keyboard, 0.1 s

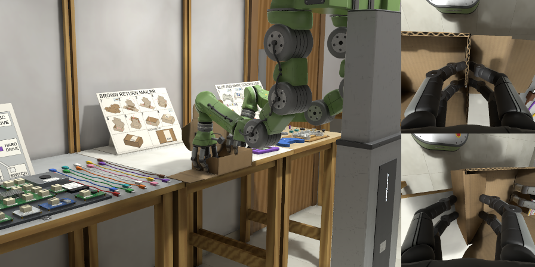R 151 451 2014, -29 91 -31, -61 -42 -67, 41, tips 18 -28 147, 18 29 147, -18 29 147, -18 -28 146. L 16 481 1867, -2 100 2, -67 0 -74, 0, tips 20 4 144, 18 -10 145, -18 -7 144, -18 7 144. Base. Camera 500, 0 18 98, 100 0 0

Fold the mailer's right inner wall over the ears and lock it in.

R> d1 f4 w1 x1
